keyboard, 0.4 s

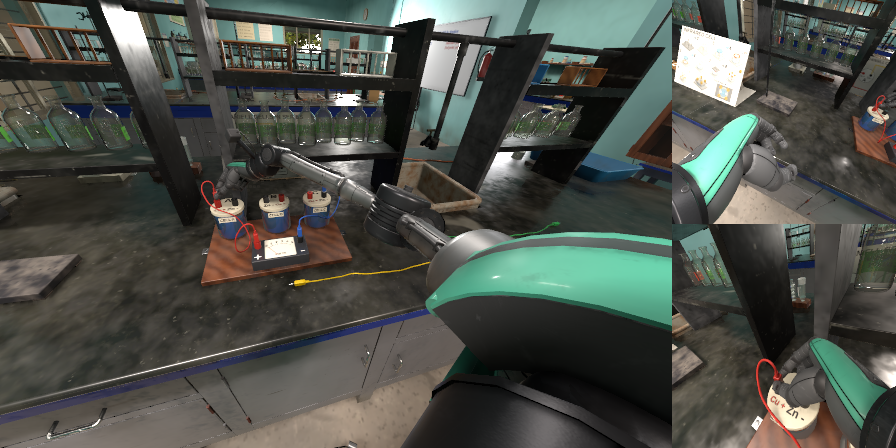R -317 325 562, -62 70 -34, -50 -2 87, 0, tips 18 37 124, 16 58 125, 7 45 63, -11 43 56, -22 42 51. L -484 257 17, 41 70 58, 82 0 -57, 16, tips 15 -25 124, 15 -69 126, 6 -44 74, -10 -40 66, -22 -39 60. Base. Head -41 33. Camera 479, 3 59 80, 100 -5 0

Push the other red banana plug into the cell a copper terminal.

R> d1 f4 thumb 0 0 -1 index -1 0 0
